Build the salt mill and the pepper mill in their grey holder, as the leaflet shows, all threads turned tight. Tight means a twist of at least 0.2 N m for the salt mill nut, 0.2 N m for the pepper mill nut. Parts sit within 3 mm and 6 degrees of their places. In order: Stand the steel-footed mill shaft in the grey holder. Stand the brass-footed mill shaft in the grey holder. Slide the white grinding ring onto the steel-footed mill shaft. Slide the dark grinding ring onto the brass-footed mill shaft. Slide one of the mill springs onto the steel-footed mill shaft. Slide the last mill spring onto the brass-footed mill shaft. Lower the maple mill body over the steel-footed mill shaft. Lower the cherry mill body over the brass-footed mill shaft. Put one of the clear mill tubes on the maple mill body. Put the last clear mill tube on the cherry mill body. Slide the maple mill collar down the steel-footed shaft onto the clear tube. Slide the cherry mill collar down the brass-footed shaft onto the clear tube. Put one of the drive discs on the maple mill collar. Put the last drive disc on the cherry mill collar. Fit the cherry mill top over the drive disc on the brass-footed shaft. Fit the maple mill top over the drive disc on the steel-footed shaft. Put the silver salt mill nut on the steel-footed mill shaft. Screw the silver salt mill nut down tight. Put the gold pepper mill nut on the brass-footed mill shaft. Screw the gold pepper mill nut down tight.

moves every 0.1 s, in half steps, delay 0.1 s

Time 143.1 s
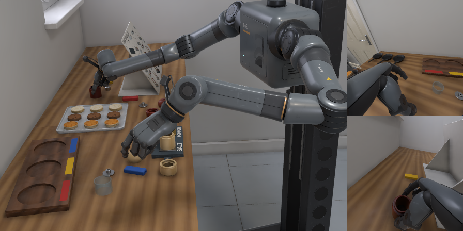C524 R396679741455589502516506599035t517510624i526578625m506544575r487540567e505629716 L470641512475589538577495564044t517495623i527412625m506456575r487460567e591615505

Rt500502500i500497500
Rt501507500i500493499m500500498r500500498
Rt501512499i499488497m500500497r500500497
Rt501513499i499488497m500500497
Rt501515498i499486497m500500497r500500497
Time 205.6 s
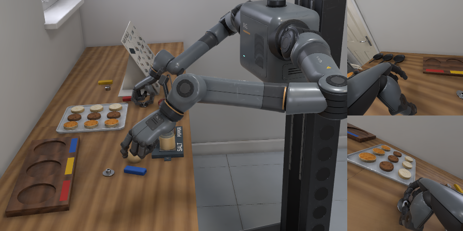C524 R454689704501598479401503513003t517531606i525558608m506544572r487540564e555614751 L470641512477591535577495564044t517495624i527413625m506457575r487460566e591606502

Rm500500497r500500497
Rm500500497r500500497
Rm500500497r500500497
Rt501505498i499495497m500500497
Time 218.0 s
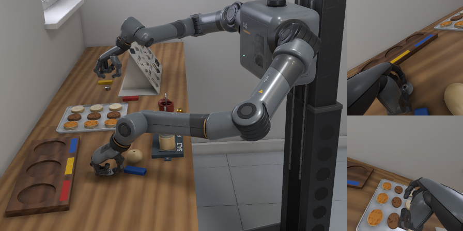C524 R425645673498598479403503526012t517526607i526567609m506543574r487540566e518611738 L436689564504598520600496496012t517474607i526434609m506456575r487460567e545631528

hold
hold
Lt500495500i499505500
hold
hold
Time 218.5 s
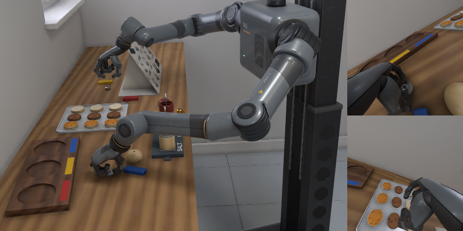C524 R425645674498598479403503526012t517526607i526567609m506543574r487540566e518611738 L436689564504598520600496496009t517471607i526436609m506456575r487460567e545631528

Li499505500
hold
Lt500503500i500501500
Lt501499499i500502498m500500499r500500499
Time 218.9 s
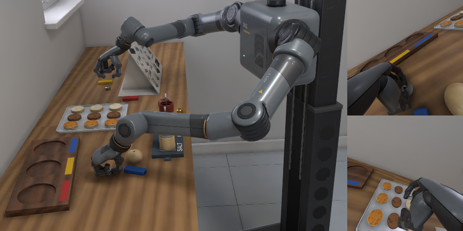C524 R425645674498598479403503526012t517526607i526567609m506543574r487540566e518611738 L436689564504598520600497496004t517469608i525441609m506456575r487460567e545631528

Lt501495498i500504497m500500497r500500497
Lt501493497i499506496
Lm500500497r500500497
Lt501493498i499508497m500500497r500500497
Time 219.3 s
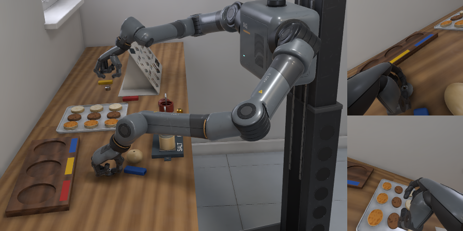C524 R425645674498598479403503526012t517526607i526567609m506543574r487540566e518611738 L436689564504598520600496496003t517468606i525441608m506456572r487460564e545631528

Lm500500497r500500497
Lm500500497r500500497
Lm500500497r500500497
Lm500500497
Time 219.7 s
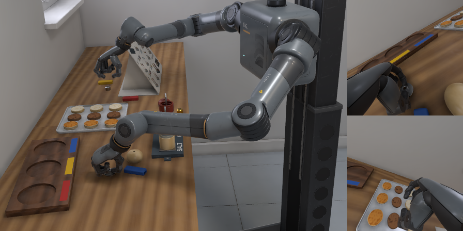C524 R425645674498598479403503526012t517526607i526567609m506543574r487540566e518611738 L436689564504598520600497496003t517468607i525442609m506456568r487460561e545631528

L500498500m500500497r500499497
L500494500
L502484502m500499498
L505472508500502500500m500499498r500499499e501486486
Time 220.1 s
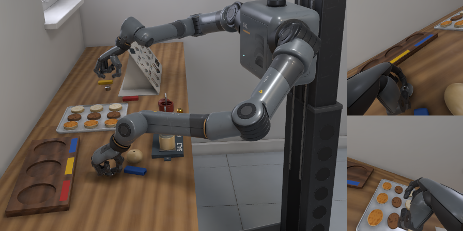C524 R425645674498598479403503526012t517526607i526567609m506543574r487540566e518611738 L436688564504598520600496496003t517468607i525442609m506456565r487459557e545631528

L514460523500506500500
L528450541500510500500
L542444558500516500500
L549444569500518500500
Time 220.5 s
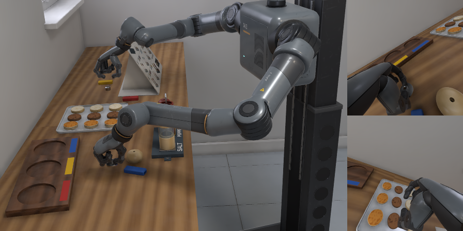C524 R425645673498598479403503526012t517526607i526567609m506543574r487540566e518612738 L441679571505598520599497490003t517468607i525442609m506455563r487458557e547628524

L552444575500518498500
L552444577500520498500
L550442577502520498500
L550442577502520500500
